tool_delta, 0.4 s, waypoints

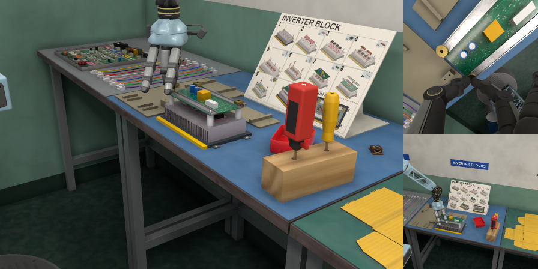R -89 347 1188, -1 100 1, -22 1 -98, 0, tips 0 -13 175, 30 126 155, 0 9 175, -30 129 153. Base. Camera 457, 0 40 92, 100 0 0

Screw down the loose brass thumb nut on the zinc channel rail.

R501499507499500593501t500501501i500500500m500501502r500500500 B500500500
